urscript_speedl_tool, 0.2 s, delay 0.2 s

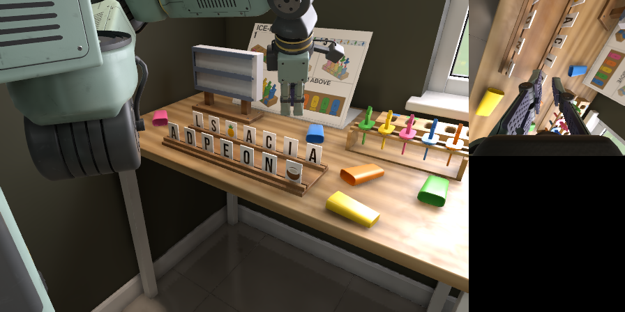R 116 239 661, 11 89 43, 12 -45 89, 17. Camera 426, -1 48 88, 100 2 0

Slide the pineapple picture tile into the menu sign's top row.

speedl(in_tool([0.165, 0.120, 0.152, 0.34, 0.20, 0.66]), a=5)
rq_move(220)
